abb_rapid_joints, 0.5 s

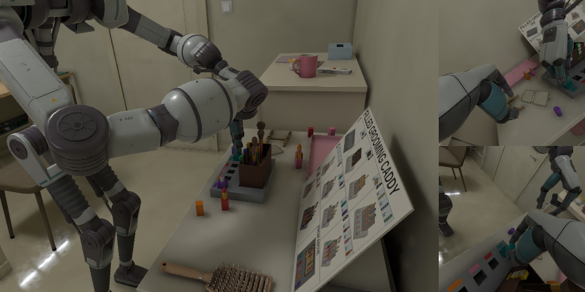R joints 68 22 -66 88 85 -75 -60, 606 85 80, 0 -1 -100, -41 91 -1, 4, tips 21 41 153, 24 76 155, 9 54 80. L joints 32 65 -36 129 22 -54 52, 592 268 153, 22 -4 -97, -96 17 -23, 18, tips 21 -31 153, 23 -84 154, 9 -54 93. Torso joints 518. Base. Camera 864 -794 528, -31 84 -44, 95 31 -7
T_ROB_R: MoveAbsJ [68.3,22.2,-66.0,87.7,85.3,-75.4,-60.5], vmax, fine, tool0;
T_ROB_R: g_MoveTo 3.5;
T_ROB_R: Set_thumb [20.5,41.4,152.9];
T_ROB_R: Set_index [23.8,76.5,155.1];
T_ROB_R: Set_middle [9.1,54.1,80.4];
T_ROB_L: MoveAbsJ [31.9,64.7,-36.3,128.5,21.7,-53.9,51.6], vmax, fine, tool0;
T_ROB_L: g_MoveTo 18.0;
T_ROB_L: Set_thumb [21.2,-30.9,152.9];
T_ROB_L: Set_index [22.6,-84.4,154.3];
T_ROB_L: Set_middle [8.9,-54.0,92.7];
Set_torso [517.5];
Set_base [0.0,0.0,0.0];

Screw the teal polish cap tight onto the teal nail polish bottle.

T_ROB_R: MoveAbsJ [59.5,27.9,-62.9,104.6,49.5,-62.6,0.8], vmax, fine, tool0;
T_ROB_R: g_MoveTo 0.0;
T_ROB_R: Set_thumb [23.0,53.7,150.0];
T_ROB_R: Set_index [25.4,64.4,151.2];
T_ROB_R: Set_middle [9.1,55.1,78.7];
T_ROB_L: MoveAbsJ [31.9,64.6,-36.3,128.6,21.6,-54.0,51.6], vmax, fine, tool0;
T_ROB_L: Set_thumb [21.4,-30.1,152.9];
T_ROB_L: Set_index [22.1,-84.2,154.3];
T_ROB_L: Set_middle [8.9,-54.1,92.2];
Set_base [0.1,0.1,0.0];
